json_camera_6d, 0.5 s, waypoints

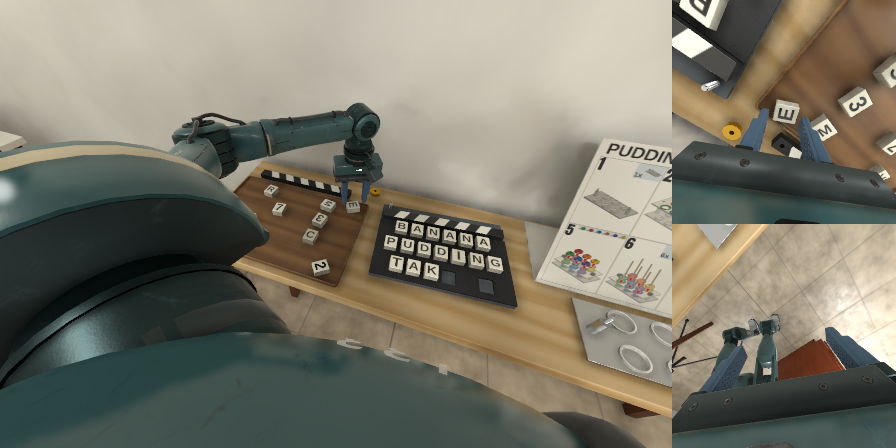R 409 247 129, 0 67 74, 71 52 -47, 110. L 49 -70 696, -2 68 74, -99 9 -11, 42. Base. Head 45 47. Camera 509, 0 -68 -73
{"right": {"position": [0.409, 0.247, 0.129], "rotation": [0.705, -0.522, 0.480, 0.709, 0.523, -0.473], "gripper": 0.110}, "left": {"position": [0.049, -0.070, 0.696], "rotation": [0.145, 0.729, -0.669, -0.989, 0.093, -0.112], "gripper": 0.042}, "base": [0.000, 0.000, 0.000], "head": [0.782, 0.826]}

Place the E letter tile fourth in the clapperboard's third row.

{"right": {"position": [0.409, 0.247, 0.129], "rotation": [0.705, -0.522, 0.480, 0.709, 0.523, -0.473], "gripper": 0.110}, "left": {"position": [0.047, -0.053, 0.708], "rotation": [0.145, 0.730, -0.668, -0.989, 0.094, -0.112], "gripper": 0.042}, "base": [0.000, 0.000, 0.000], "head": [0.782, 0.826]}
